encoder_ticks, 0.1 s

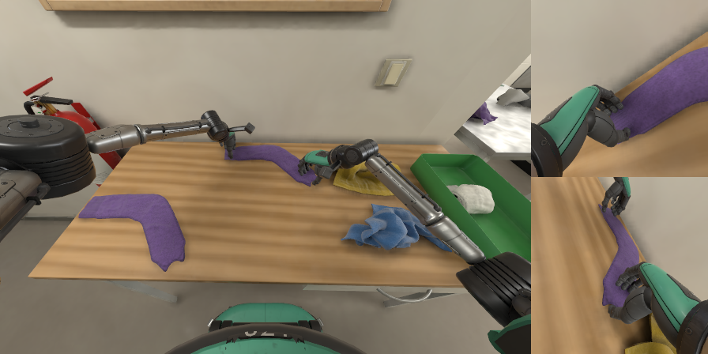R joints 34 39 -33 99 51 -61 -7, 542 -156 836, 5 2 -100, 78 62 6, 41, tips 15 19 124, 21 75 125, 4 74 125, -13 75 122, -28 78 109. L joints 90 24 -108 62 59 -44 61, 682 137 836, 2 1 -100, -100 -4 -2, 40, tips 15 -20 124, 21 -74 125, 4 -75 125, -12 -76 121, -28 -78 109. Torso joints 264. Base. Head 0 43. Camera 125 0 1314, 66 0 -75, 0 -100 0
2431,2488,1667,3169,2629,1357,1963,41,15,19,124,21,75,125,4,74,125,-13,75,122,-28,78,109,3067,2321,819,2756,2722,1543,2740,40,15,-20,124,21,-74,125,4,-75,125,-12,-76,121,-28,-78,109,264,0,0,2048,2047,2537

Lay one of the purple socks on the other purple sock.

2432,2485,1665,3161,2629,1361,1959,41,15,19,124,21,75,125,4,74,125,-13,76,122,-28,78,109,3063,2318,818,2750,2721,1546,2739,41,15,-19,124,21,-75,125,4,-75,125,-13,-75,121,-28,-78,109,263,0,0,2048,2047,2537
